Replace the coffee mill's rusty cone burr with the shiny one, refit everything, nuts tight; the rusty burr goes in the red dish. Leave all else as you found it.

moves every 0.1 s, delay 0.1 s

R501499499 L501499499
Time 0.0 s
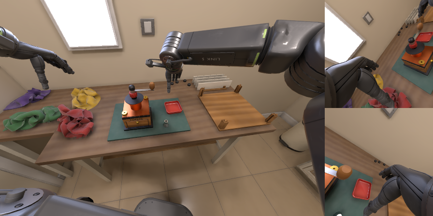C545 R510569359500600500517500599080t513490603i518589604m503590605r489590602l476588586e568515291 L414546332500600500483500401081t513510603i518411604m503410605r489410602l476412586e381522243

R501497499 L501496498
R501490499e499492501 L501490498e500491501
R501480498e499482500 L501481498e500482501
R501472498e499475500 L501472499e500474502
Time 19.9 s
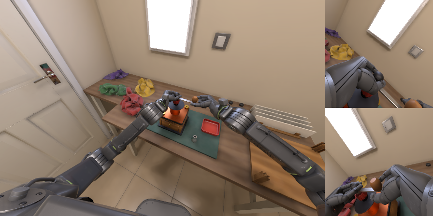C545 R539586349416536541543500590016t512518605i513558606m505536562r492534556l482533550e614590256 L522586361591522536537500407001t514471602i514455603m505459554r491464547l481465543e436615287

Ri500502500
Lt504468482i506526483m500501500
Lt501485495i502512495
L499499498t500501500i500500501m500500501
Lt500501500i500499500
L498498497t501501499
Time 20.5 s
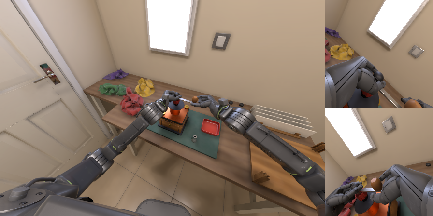C545 R539586349416536541543500590017t512518605i513560606m505536562r492534556l482533550e614590256 L522586361590522536537500407005t513473603i514452604m505459554r491464547l481465543e436615287

Lt501500499i500500499
L497498498t501504500i500496500m500501501r500501501l500501501
L497499498t500511501i499485501m500501503r501502503
L496499498t499513502i499481502m500503505r500501505l500501503
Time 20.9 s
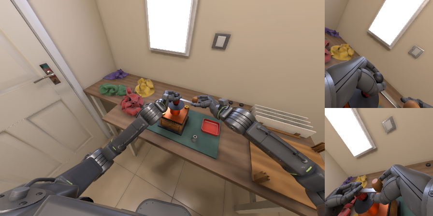C545 R539586349416536541543500590017t512518605i513560606m505536562r492534556l482533550e614590256 L521586360590522536537500407009t514476603i514449604m505460555r491465547l481465544e436615287

L497498499500506506500t499509501i499488501m500502503l501501505
L497497500499515515500t500503501i500497501m500502504r500500502l501501504e471469527
L497496501498523524500i500501500m500501503r500500502l500500502
L495495502497528529500t500499500m500501503l500500501
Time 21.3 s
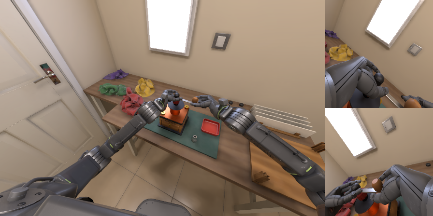C545 R539586349416536541543500590017t512518605i513560606m505536562r492534556l482533550e614590256 L521585360591531527528503404026t513487604i513435605m505463560r491466552l482467548e428607294

L495494502496531532500r500500502l500500501
L496494501497533534500t500498500i500501500r500500503l501501502
L497493500503535532500t500496500i500504500r500500502l501501501
L499494500511537528500t499500500i500501500
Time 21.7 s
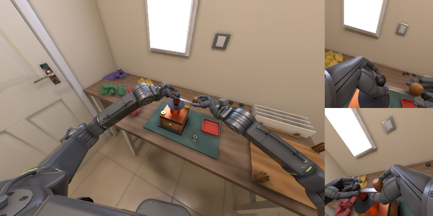C545 R539586349416536541543500590017t512518605i513560606m505536562r492534556l482533550e614590256 L519586360577564495491503400023t513485604i513436605m505463562r492466555l482467550e422586307

L501494500516538524500t499500500
L503495499519539521500
L503496498520539520500
L503497498520538520500
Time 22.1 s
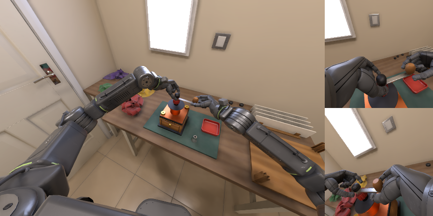C545 R539586349416536541543500590017t512518605i513560606m505536562r492534556l482533550e614590256 L519585359549585480447511416022t512485604i513437605m505463562r492466555l482467550e425576312

L503497498519536519500
L503497497518533518500
L503497497516530516500e518477510
L502498497515527514500e513471509
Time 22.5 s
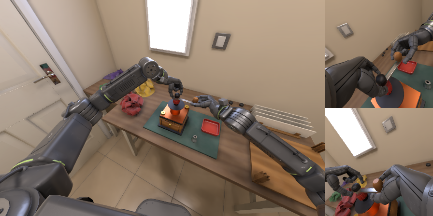C545 R539586349416536541543500590017t512518605i513560606m505536562r492534556l482533550e614590256 L519584359520597486415510448022t512485604i513437605m505463562r492466555l482467550e432569316

L501498498513524513500e509468507
L501498497512522512500t500499500i500501500
L500499498508516508500t500495500i500505500e509483504
L500499498
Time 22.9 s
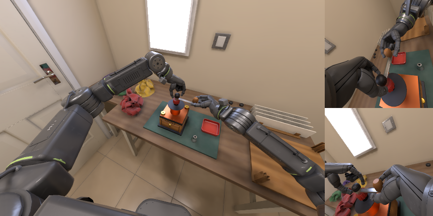C545 R539586349416536541543500590017t512518605i513560606m505536562r492534556l482533550e614590256 L519584359502600498403502475021t512484604i513437605m505463562r492466555l482467550e435560318

Lt500496500i500505500
Lt500496500i500505500
Lt500496500i500505500
Lt500496500i500505500
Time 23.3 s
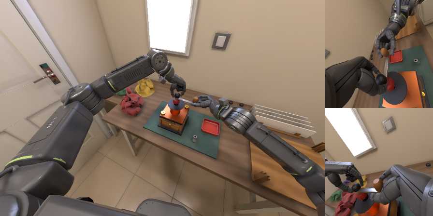C545 R539585349416536541543500590017t512518605i513560606m505536562r492534556l482533550e614590256 L519584359500600500402500480014t512479604i513443605m505463562r492466555l482467550e435559318

Li500503499
Lt501493498i501508498m500500498r500500499l500500499
Lt502488496i502512496m500500497r500500497l500500498
Ll501500498
Lt501488497i502512497m500500497l501500498
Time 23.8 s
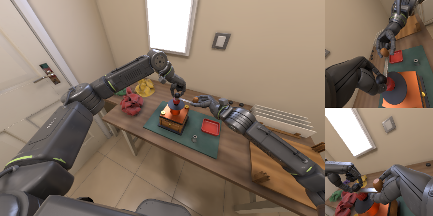C545 R539586349416536541543500590017t512518605i513560606m505536562r492534556l482533550e614590256 L519584359500600500402500480011t513478604i513445605m505463560r492466553l482467549e435559318

Lr500500498l501500498
L499499499501499501500m500500497r500500498l500500498
hold
L500499499500492500500m500500497r500500498l500500498
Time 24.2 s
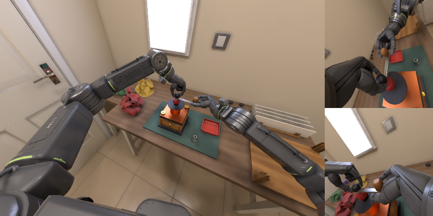C545 R539585349416536541543500590017t512518605i513560606m505536562r492534556l482533550e614590256 L519584359500600500402500479011t513478604i514445605m505463557r492466551l482467546e435559318

L500499499500482500500
L499499499500467500500
L499499499500453500500m500499498r500499498l500499499
Re499500501 L500499499500443500500e501472501
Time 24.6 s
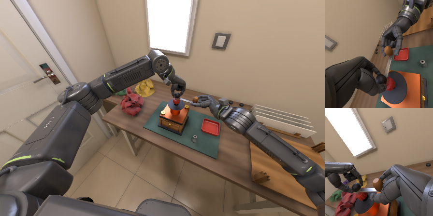C545 R539585349416536541543500590017t512518605i513560606m505536562r492534556l482533550e614590256 L519584359499600500414499449012t512478604i514445605m506463554r492466549l482467544e433557318

L501499500500437499500e510453501
L501499500501435499500e524438500
L500499500501434499500e539433496
L499499501501436500500t504488497r500499499l500499499e550438492
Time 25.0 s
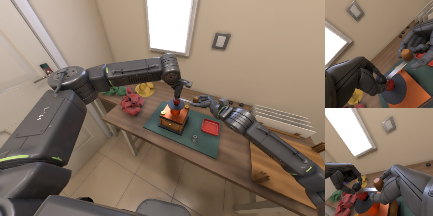C545 R539586349416536541543500590017t512518605i513560606m505536562r492534556l482533550e614590256 L520585359500600499472499404012t511478604i514445605m506462553r492465548l482466544e439540318

L498499501500440500500e558444487
L498499501500451501500e554455484
L498499500501462500500t502489498i500510497e546467484
L498499500501477500500t500495499i500504499
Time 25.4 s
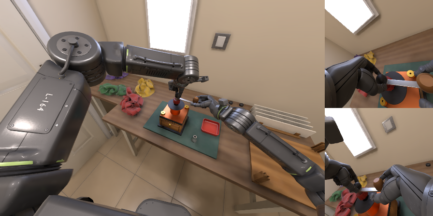C545 R539586349416536541543500590018t512518605i513561606m505536562r492534556l482533550e614590256 L519584360500600500533500405012t513478604i513445605m506462553r492465547l482465543e456522314

L498499500500488500500t499500500i500499500
Ri499500499 Lt500501499i501498500
L499499499t500501500i501498500
Lt500501500i500498500
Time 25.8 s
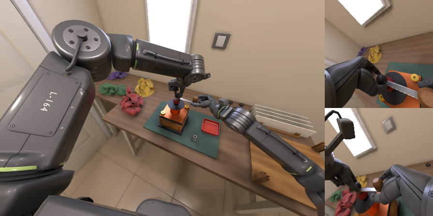C545 R539585349416536541543500590018t512518605i512560605m505536562r492534556l482533550e614590256 L519584360500600500542500409015t512481604i514443605m506462553r492465547l482465543e460521312

Lt500504500i500495500r500500501l500500501
Ri500500501 Lt500504500i499494500m500501504r500502502
Lm500500505r500501505l500502504
Lm500500505l500501503
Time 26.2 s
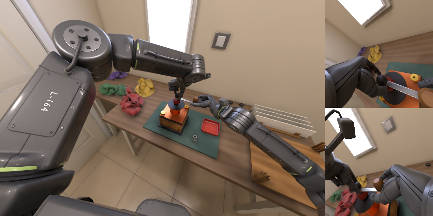C545 R539585349416536541543500590018t512518605i512561606m505536562r492534556l482533550e614590256 L519584360500600500542500409022t512484604i513438605m506463556r492466550l482466545e460521312

Lt501500500m500500505r500500503
Lm500501504r500500502l501501502
Lm500501503l501501503
Lr500500502
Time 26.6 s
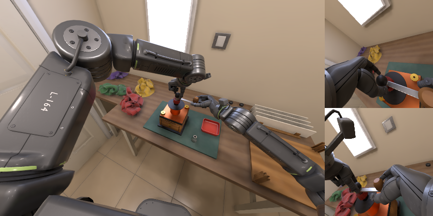C545 R539585349416536541543500590018t512518605i512561606m505536562r492534556l482533550e614590256 L520584360500600500542500409022t513485604i513437605m506464561r492466553l482467548e460521312

hold
Lr500500502l500500501
hold
hold
hold
L498500499
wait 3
L499499499500510500500e497490496
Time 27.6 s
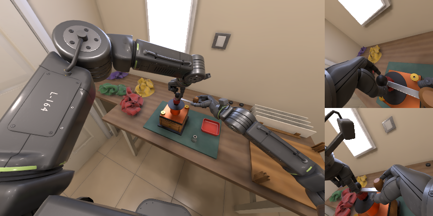C545 R539585349416536541543500590018t512518605i512561606m505536562r492534556l482533550e614590256 L519584360500600500542500409022t513485604i513437605m506464562r492466555l482468550e460521312

L499499499500522500500e488486495
L499499498500538500500
L498499497500550500500
L498499498500559499500
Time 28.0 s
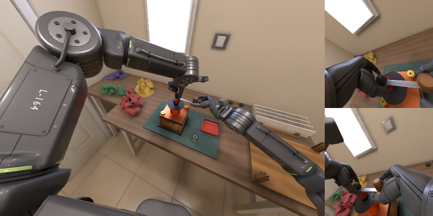C545 R539586349416536541543500590018t512518605i512561606m505536562r492534556l482533550e614590256 L519584360499600500506500400022t513484604i513437605m506464562r492466555l482468550e452518312

L498499498500564499500
L499499498500566499500
L499499498500566499500
L499499499501562499500
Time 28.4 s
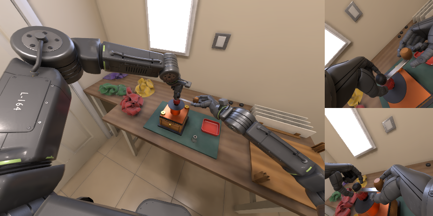C545 R539586349416536541543500590018t512518605i512561606m505536562r492534556l482533550e614590256 L520585359498600499436498424022t513484604i513437605m506464562r492466555l482468550e436526314

L498498500501557498500t500497500i500503500
L498499500500546498500t500495500i500505500e496533508
L499499499500534498500i500505500
L499499499500520499500t500496500i500505500
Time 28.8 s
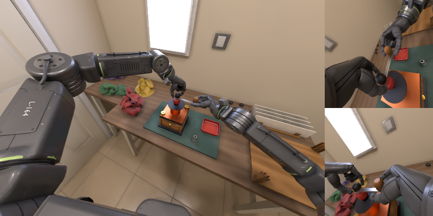C545 R539586349416536541543500590018t512518605i512561606m505536562r492534556l482533550e614590256 L519584359500600500404500472016t513481604i513441605m506464562r492466555l482468550e433537316

L500499498t500496500i500505500
Lt500496500i500505500
L499499499500498500500t500499500i500501500
L499500499500490500500t500497499i500505498
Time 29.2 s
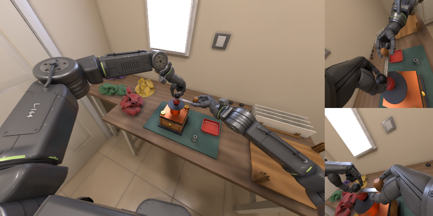C545 R539586349416536541543500590018t512518605i512561606m505536562r492534556l482533550e614590256 L519584359500600500402500479012t513478605i513443606m506464562r492466555l482468550e433539317

L499500499500479500500t500492498i501510497m500500498r500500498l500499498
L500500499500464500500t501488497i502513496m500500497l501500498
L500499499500451500500i502511497r500500497l501500498
L500499499500442500500m500500497l501500498e520456489
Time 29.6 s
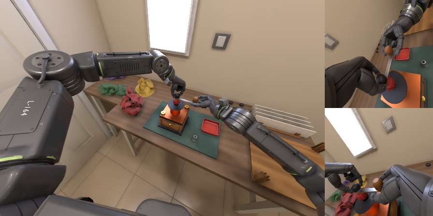C545 R539586349416536541543500590018t512518605i512561606m505536562r492534556l482533550e614590256 L519584359499600499416499446011t512478604i513445605m506464559r492466553l483467548e433531315

L500499500501437499500t503488497m500500497r500500498l500500498
L500499501501434500500r500500498l500500498
L500499501501433500500m500500497r500500498l500500498e550477494
L500498501501436500500
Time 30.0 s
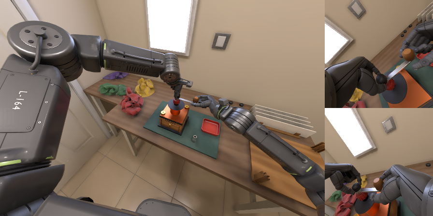C545 R539585349416536541543500590018t512518605i512561606m505536562r492534556l482533550e614590256 L519584360500600499476499403011t512478604i513445605m506464556r492466551l483467546e445519312

L499499500502442500500m500500498r500500498l500499498
Ri500499499 L499499499501454501500e545496495
L499499499501467501500t502491498i501508498e537494492
L499499499500490501500t501497499i500503499r500500501l500501501
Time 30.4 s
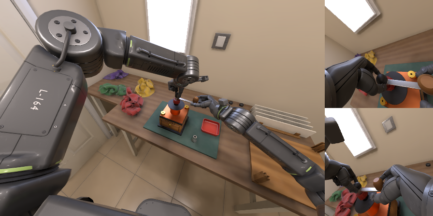C545 R539586349416536541543500590018t512518605i512561605m505536562r492534556l482533550e614590256 L519584360500600500534500406011t512478604i513445605m506464554r492466549l482466544e459516310

L499499499500511500500t500501500i500499500m500500501e495494497
L499499498500534500500t500501500i500499500e470502505
L498499498500549500500t500502500i500498500
L498500497500559500500t500502500i500498500
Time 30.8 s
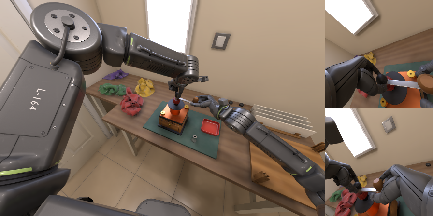C545 R538586349416536541543500590018t512518605i512561605m505536562r492534556l482533550e614590256 L519584360500600500506500400014t512480604i513443605m506464555r492466550l482467545e453516311

L499499498500563500500t500505500i500495500m500500501r500500501l500500501
L499499497500566499500i500495500m500500504r500500503
L499499498500566499500m500500505r500500503l500500501
L498499499500563498500m500500505r499500503l500500501
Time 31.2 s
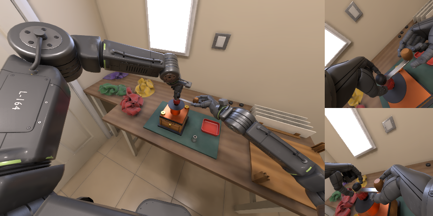C545 R539586349416536541543500590018t512518605i512561605m505536562r492534556l482533550e614590256 L520585359498600499436498423021t512484604i513438605m506464559r492466552l482467546e436524313

L498499500500557498500t501496500i500502500m500500504r499500503l500500504
L499499500500546498500t501494500i500504500
L499499499500534498500
L499499498500520499500t500496500i499504500
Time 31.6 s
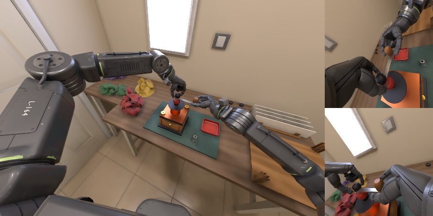C545 R539586349416536541543500590018t512518605i512560605m505536562r492534556l482533550e614590256 L519584359500600500404500471015t513480604i513441605m506464562r491466555l482467550e433537316

Lt500496500i500504500
Li500502500
L499499499500498500500t500499500i500499500
L500499499500490500500t500497499i500505499m500500499e500491498
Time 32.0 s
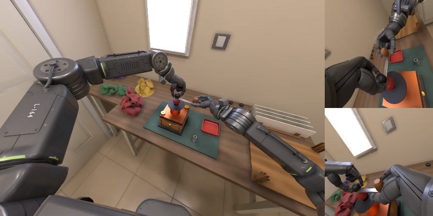C545 R539586349416536541543500590018t512518605i512560605m505536562r492534556l482533550e614590256 L519584359500600500402500479012t513478605i513442605m506464562r491466555l482467550e433539317

L500499500500479500500t500492498i501510498m500500498r500500498l501499498
L500500499500464500500t501489497i502513497m500500497
L500499499500451500500m500500497r500500497e509458489
L500499499500442500500t502488497m500500497l500500498
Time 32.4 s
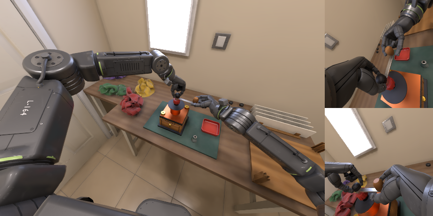C545 R539586349416536541543500590018t512518605i512561605m505536562r492534556l482533550e614590256 L519584359499600500416499446011t512477604i513444605m506464560r491466553l482466548e433530315

L500499500501437500500m500500497r500500498
L500499501501434500500r500500498l500500498e543468491
L500499501501434500500m500500497r500500498
L499499501501436500500
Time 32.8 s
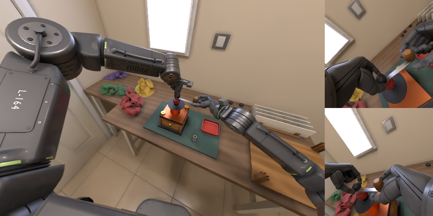C545 R539586349416536541543500590018t512518605i512561605m505536562r492534556l482533550e614590256 L519584360500600499476499403011t512477604i513444605m506464556r491466551l482466546e445518311

Ri500500501 L499499500501442500500t503488497m500500497r500500498l500499498
L499499499501453500500
L499500499501466500500e534500496
L499500498500480501500m500499499r500499498l500499499
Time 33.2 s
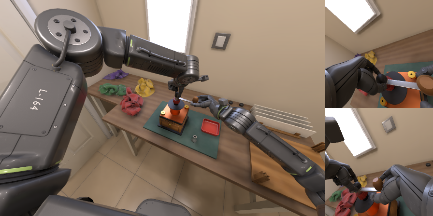C545 R539586349416536541543500590018t512518605i512561606m505536562r492534556l482533550e614590256 L519584360501600500534500406011t513477604i514444605m506464553r491466549l482466544e459517310

hold
Ri500499499 L499499498500497500500
L499499499500499500500
hold
